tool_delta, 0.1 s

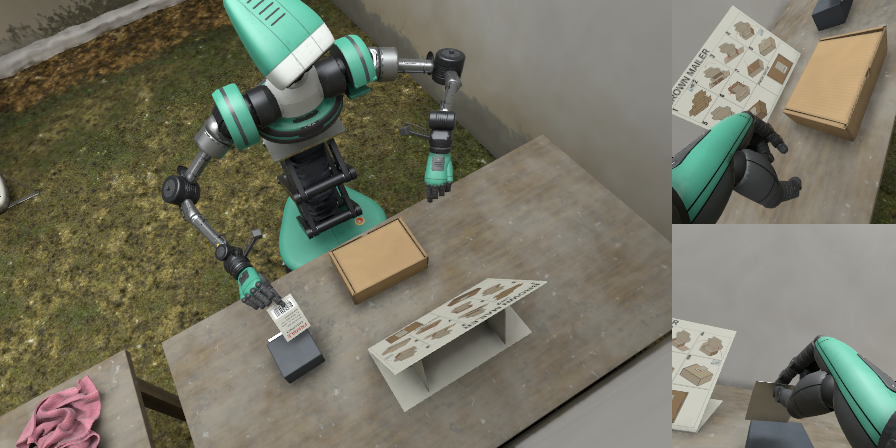R -288 1083 446, 71 49 -51, 9 -78 -62, 0, tips 15 41 123, 18 50 125, 7 45 62, -10 42 56, -22 42 51. L 145 1100 782, 1 100 0, 18 0 98, 22, tips 15 -21 124, 15 -71 125, 7 -44 74, -10 -40 66, -22 -39 60. Base. Camera 2049, -11 84 53, 99 13 0

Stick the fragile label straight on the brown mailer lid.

R572483513495498506500t502518493i503481491m500500500r500499501l500500500 L509452502501500526496t500497500i500502500m500500500r500500500l500500500 B500500500
